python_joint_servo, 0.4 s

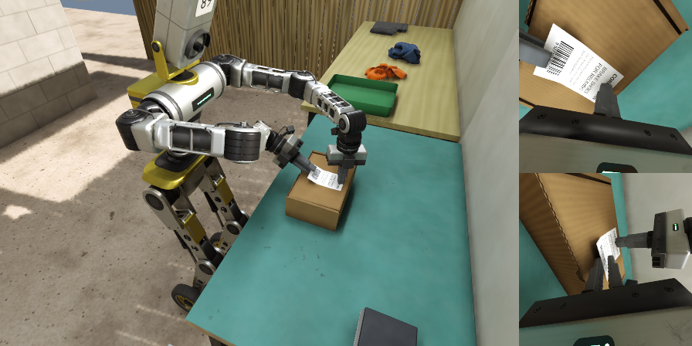R joints 95 -3 -116 107 -149 94 32, 459 61 106, 88 0 -47, 47 0 88, 10. L joints 85 12 -83 58 83 -91 -19, 562 62 98, 2 -3 -100, 91 42 0, 0. Torso joints 425. Base. Camera 640 -700 745, -33 69 -65, 90 43 -1
right.servo_j([1.651, -0.059, -2.023, 1.867, -2.608, 1.638, 0.565])
right.gripper.move(0.010)
left.servo_j([1.483, 0.201, -1.443, 1.015, 1.448, -1.583, -0.328])
left.gripper.move(0.000)
torso.move(0.425)
base.move(0.000, 0.000, 0.000)

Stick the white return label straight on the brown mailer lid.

right.servo_j([1.709, -0.109, -2.047, 1.939, -2.538, 1.685, 0.657])
left.servo_j([1.491, 0.200, -1.458, 1.009, 1.464, -1.576, -0.330])
torso.move(0.421)
